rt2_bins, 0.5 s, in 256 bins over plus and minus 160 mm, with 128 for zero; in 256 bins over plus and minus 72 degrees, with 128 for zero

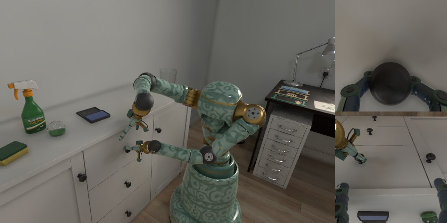R 507 -198 279, 3 -41 -91, 100 7 0, 83, tips 0 -50 97, 0 49 96. L 402 -333 82, 22 -90 -37, 85 -1 53, 8, tips 0 11 93, 0 -8 95. Camera 1026 327 730, -75 -50 -43, -58 81 6

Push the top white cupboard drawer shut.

0 128 128 128 128 128 128 0 128 128 128 128 128 128 126 128 130 128 128 128 204 128 151 141 128 96 152
